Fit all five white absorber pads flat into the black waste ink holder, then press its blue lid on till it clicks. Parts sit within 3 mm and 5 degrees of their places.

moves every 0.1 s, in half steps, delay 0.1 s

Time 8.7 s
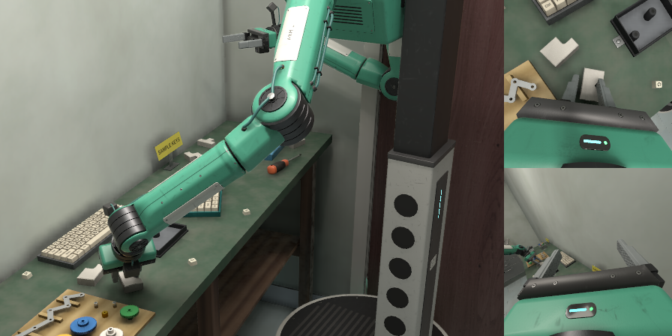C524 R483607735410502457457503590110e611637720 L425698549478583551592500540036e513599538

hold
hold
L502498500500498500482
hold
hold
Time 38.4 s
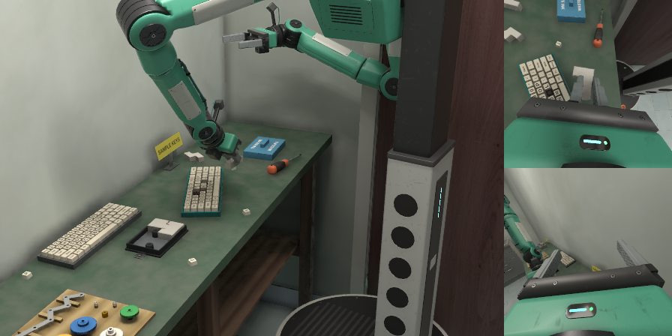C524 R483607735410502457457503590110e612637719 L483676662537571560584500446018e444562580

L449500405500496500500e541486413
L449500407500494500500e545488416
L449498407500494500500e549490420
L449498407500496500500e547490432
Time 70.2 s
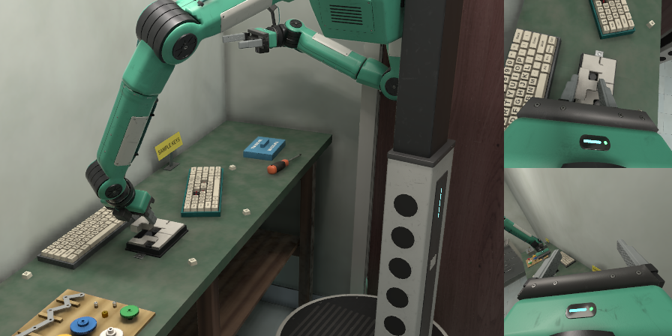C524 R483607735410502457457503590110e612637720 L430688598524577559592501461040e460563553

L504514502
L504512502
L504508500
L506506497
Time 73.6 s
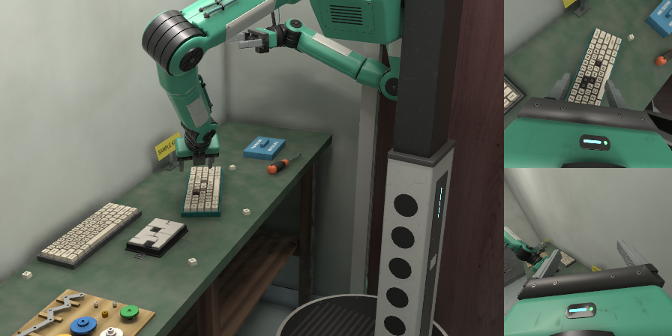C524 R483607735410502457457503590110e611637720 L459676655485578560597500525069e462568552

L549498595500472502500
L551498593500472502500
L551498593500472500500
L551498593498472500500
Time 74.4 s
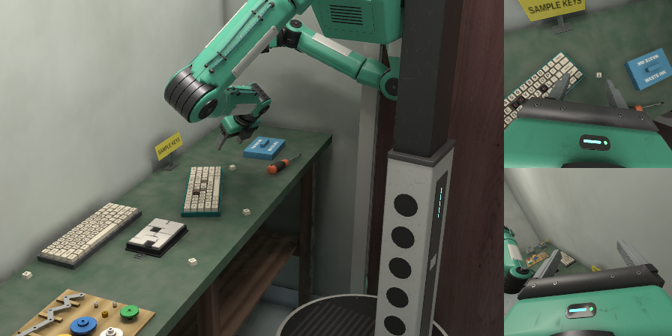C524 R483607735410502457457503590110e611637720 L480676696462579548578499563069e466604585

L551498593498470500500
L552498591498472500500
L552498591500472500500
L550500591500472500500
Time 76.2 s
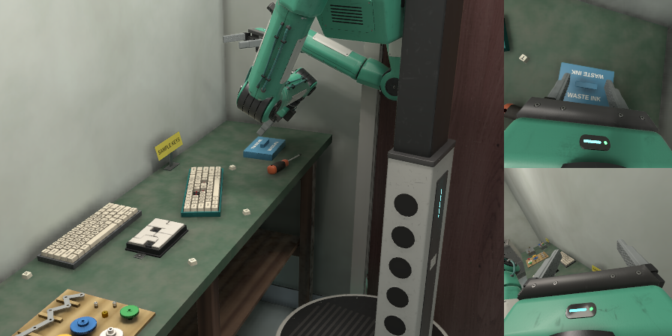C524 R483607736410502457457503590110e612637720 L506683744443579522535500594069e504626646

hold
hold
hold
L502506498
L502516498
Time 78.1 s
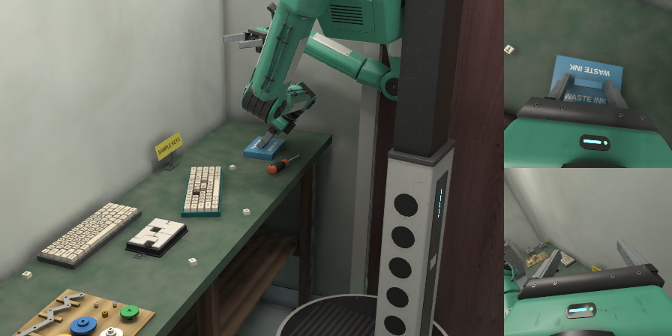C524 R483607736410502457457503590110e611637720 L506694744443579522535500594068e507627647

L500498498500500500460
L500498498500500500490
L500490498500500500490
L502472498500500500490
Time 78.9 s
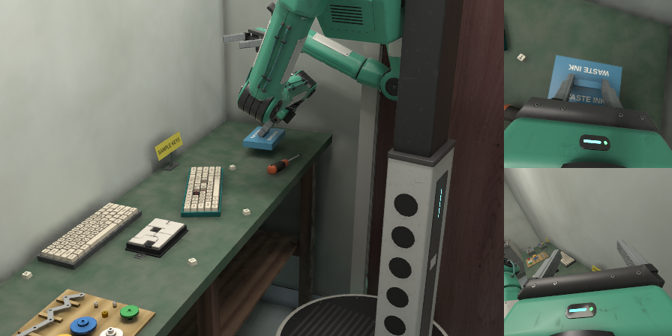C524 R483607735410502457457503590110e611637720 L506683744443579522535500593053e504626646

hold
hold
hold
L496486486
L491476471
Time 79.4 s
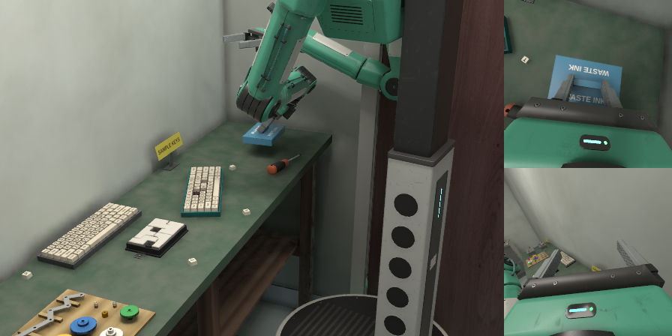C524 R483607736410502457457503590110e612637720 L506681744443579522535500594053e503626646

L480476446
L471482423
L465488407500502500500
L463492402
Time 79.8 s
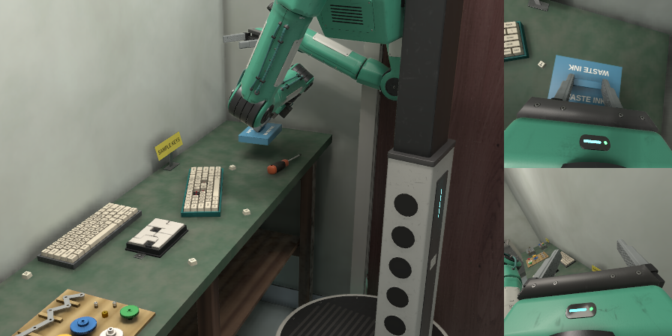C524 R483607736410502457457503590110e612637720 L502677733443579522536500593053e497627635

L465496405
L466498413
L466498411
L465498403
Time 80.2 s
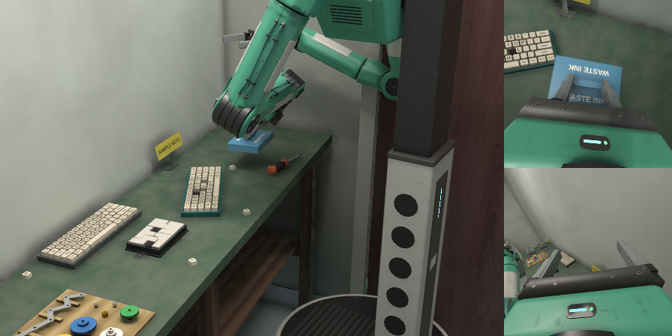C524 R483607735410502457457503590110e612637720 L494676713443579523537500593053e488625615

L463498400500502500500
L463498400
L465500399
L465500399
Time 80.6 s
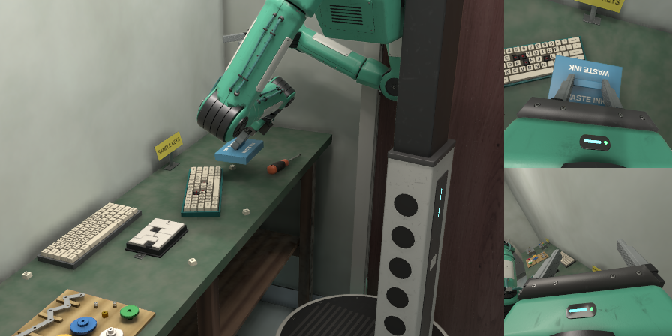C524 R483607735410502457457503590110e612637720 L485676691444579523537499593053e481619593

L465498399
L465498399
L467500399500502502500
L467498399
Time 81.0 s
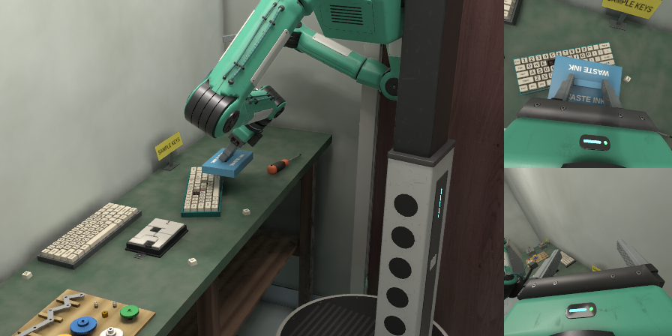C524 R483607735410502457457503590110e611637720 L477676669444579523537500593053e477607572

L467498401
L467498401
L467498399
L469498399
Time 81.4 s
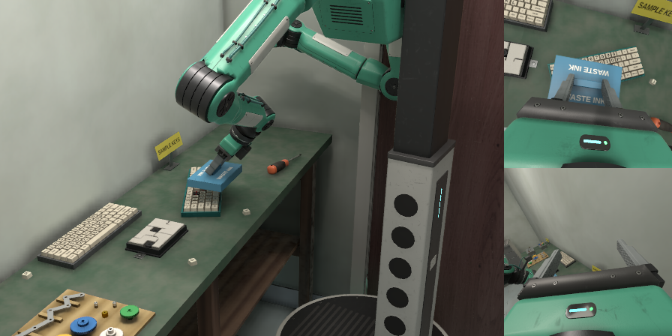C524 R483607735410502457457503590110e611637720 L469676647443579524538500592053e476591554

L469498399500502500500
L469498399
L469498401
L471500401
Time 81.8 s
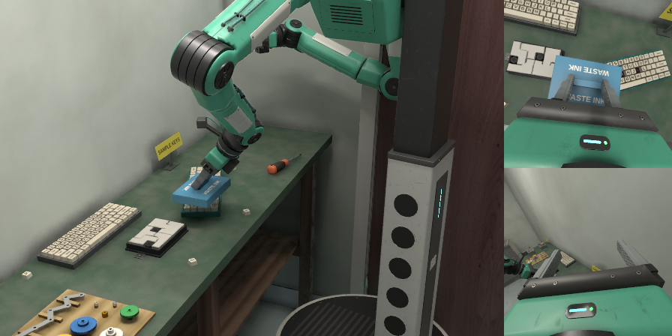C524 R483607735410502457457503590110e611637720 L461676624444579525539499592053e476573541

L469502401
L469504403
L474508412498502500500
L480512430
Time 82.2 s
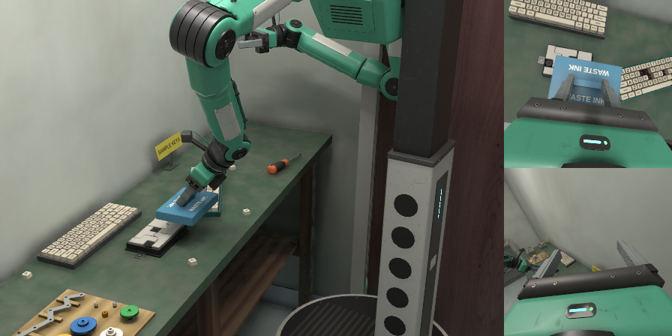C524 R483607735410502457457503590110e611637720 L454677602444579525539499592053e478559534

L489516457
L496518480
hold
L502502500
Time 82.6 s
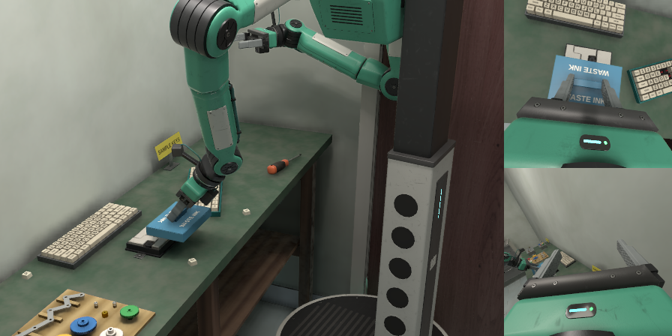C524 R483607735410502457457503590110e611637720 L450681591444579525540500592053e478556533

hold
hold
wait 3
L504496504
hold
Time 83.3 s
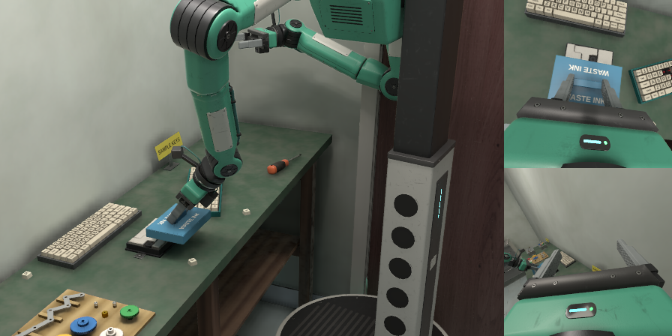C524 R483607735410502457457503590110e611637720 L450682591444579525540500592053e478556533

hold
hold
L496500504
L487500508
L473502511
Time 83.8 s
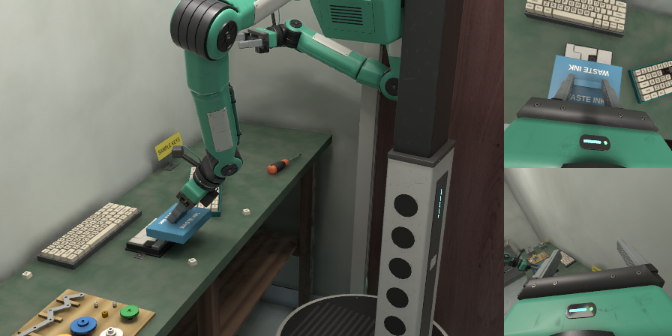C524 R483607735410502457457503590110e611637720 L450682592444579525540500592053e478557533

L464506516
L458508521
L454510521e488520515
L460514519e488520515
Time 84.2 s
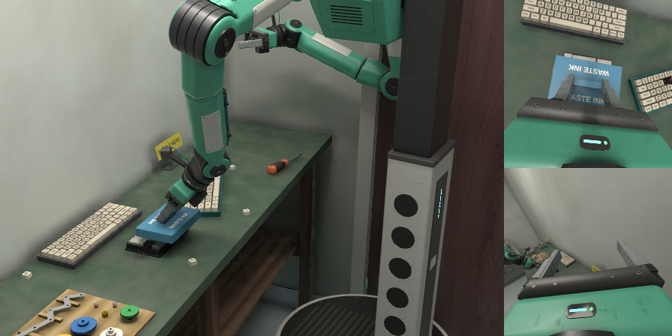C524 R483607735410502457457503590110e611637720 L442683595444579525540500592053e477559535

L473520513e492524515
L489520505
L498518502
L504518500
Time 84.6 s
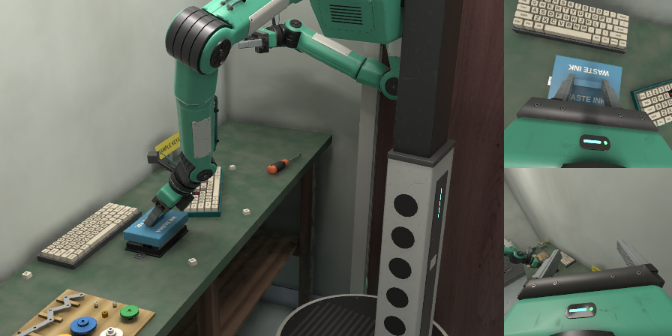C524 R483607735410502457457503590110e612637720 L435688598444579525540500592053e475564538

L504518500
L502518500
L502518502
L502518502
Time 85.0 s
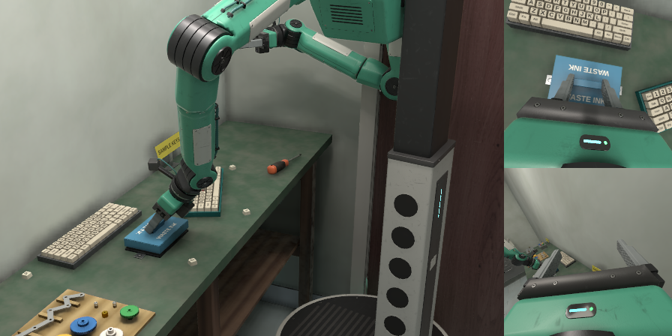C524 R483607735410502457457503590110e612637720 L435692598444579524540500592053e475568539

L504522502
L504530502
L504540502
L504546502
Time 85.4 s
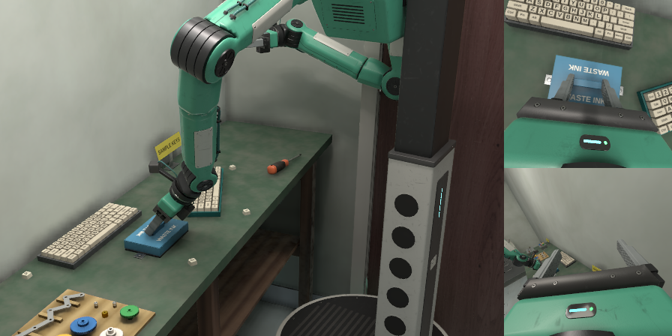C524 R484607735410501457457503590110e611637720 L435693598443578525540500592054e476570540

L504550502
L504550502500500496500
R492502497 L494504499500500498500
L494506499500500498500
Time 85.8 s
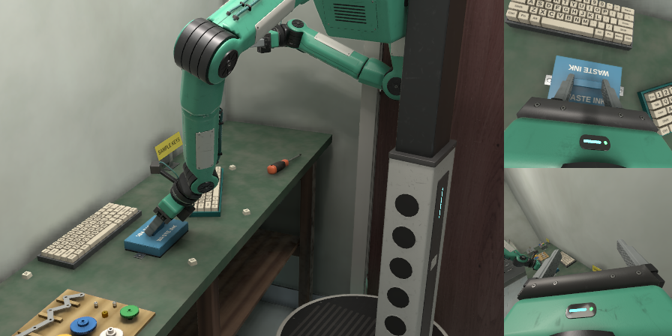C524 R484607736410501457457503590110e611637720 L435693598441577525540500592054e476570540

hold
hold
hold
L494504499
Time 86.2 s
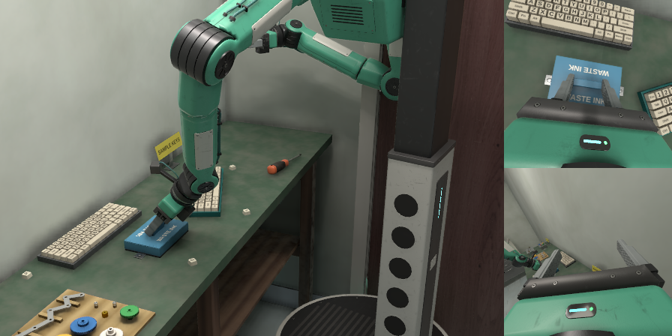C524 R483607735410502457457503590110e611637720 L435693598441577525540500592053e476570540

hold
L496502498
L498500498
L500498498
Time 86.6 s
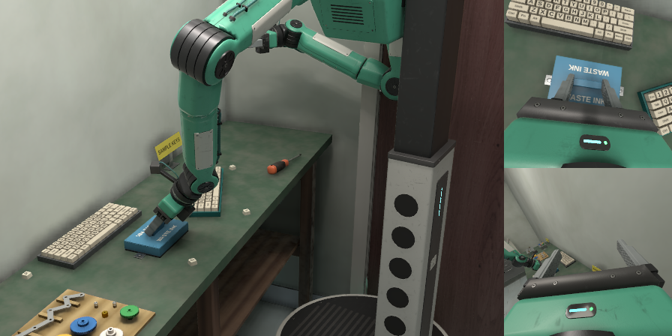C524 R483607735410502457457503590110e611637720 L435693598441577525540500592053e476570539

hold
L500496500
L500494500
hold
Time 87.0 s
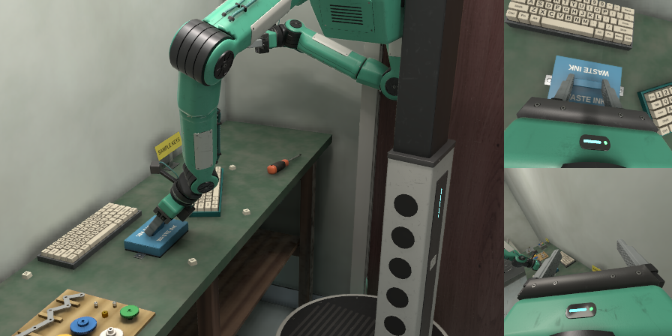C524 R483607735410502457457503590110e611637720 L435693598442577525540500592053e476570539

hold
L500492498500500500520
hold
hold
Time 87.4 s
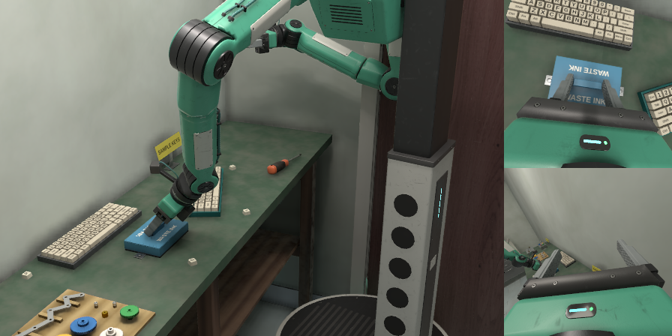C524 R483607735410502457457503590110e612637720 L434693598441577525540500592068e476570539

hold
L504498502
L502486502
L504470502
L508450499
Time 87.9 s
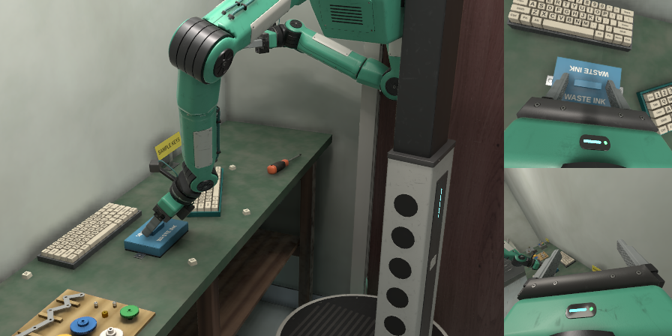C524 R483608735410502457457503590110e612637720 L434692598442577525540500592073e476568539

L515434494
L527428489
L535432486
L539436486
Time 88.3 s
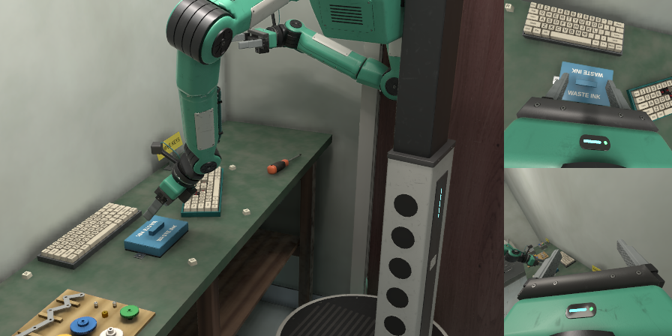C524 R483607735410502457457503590110e612637720 L438679596442577525540500592073e476557535

L537442486
L529456489
L519472494
L510486497
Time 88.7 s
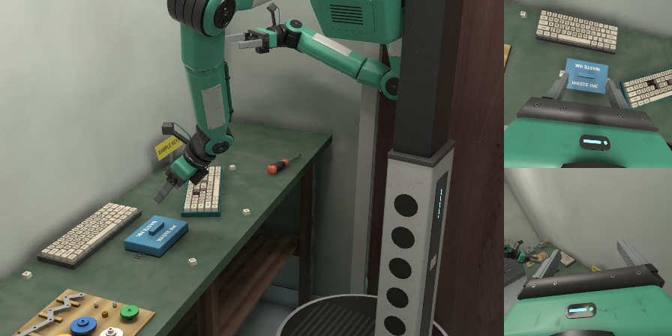C524 R483607735410502457457503590110e612637720 L445667593442577525540500592073e478544532

hold
hold
hold
hold
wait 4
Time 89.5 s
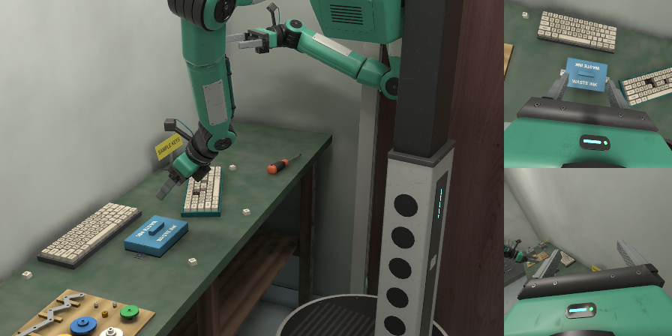C524 R483608735410502457457503590110e612637720 L446665593442577525540500592073e478543531

L504498500
hold
hold
hold
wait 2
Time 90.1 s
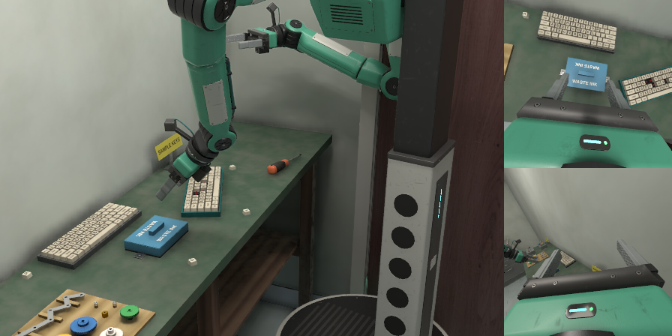C524 R483608735410502457457503590110e612637720 L446665593442577525540500592073e478543531

hold
hold
hold
hold
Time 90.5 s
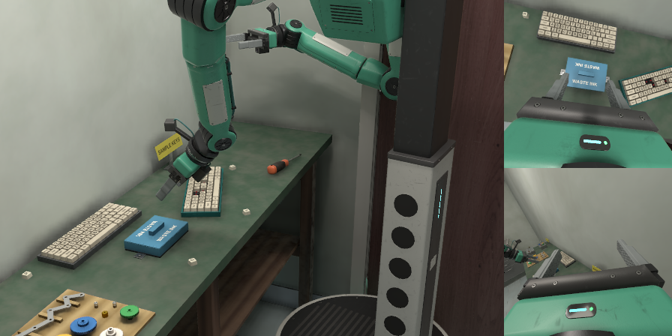C524 R483608735410502457457503590110e612637720 L446665592442577525540500592073e478543531

done
